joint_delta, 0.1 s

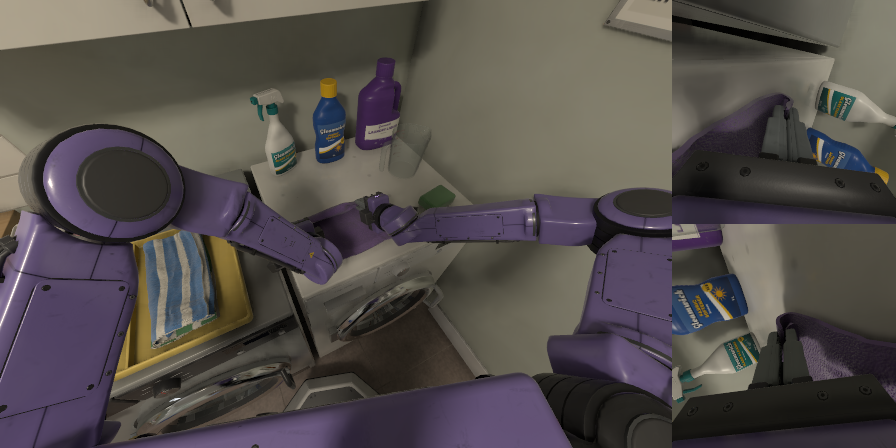R joints 102 52 54 116 -157 -47 20, 599 -153 33, 82 26 -51, -48 -14 -86, 8. L joints 127 -13 37 109 -97 -78 80, 538 41 32, 83 25 -50, 48 14 86, 4. Torso joints 706. Base. Head -8 52. Camera 125 -11 565, 61 -9 -79, -14 -99 0

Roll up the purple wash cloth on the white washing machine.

R493518499521481489509501 L488504514511506465519498 B500500500 E501500
